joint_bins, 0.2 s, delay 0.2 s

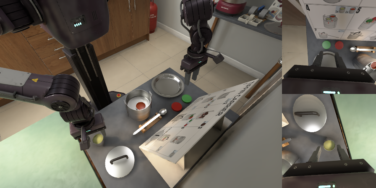R joints 105 52 -126 108 -64 2 -12, 442 -257 67, 0 0 -100, -41 -91 0, 54. L joints 113 29 -126 84 -62 17 -45, 587 191 157, 12 -2 -99, -17 -98 0, 39. Torso joints 735. Camera 734 -273 612, -44 43 -78, 72 69 -3

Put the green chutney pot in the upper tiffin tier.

113 128 136 122 129 121 123 144 127 128 128 128 129 127 128 90 131
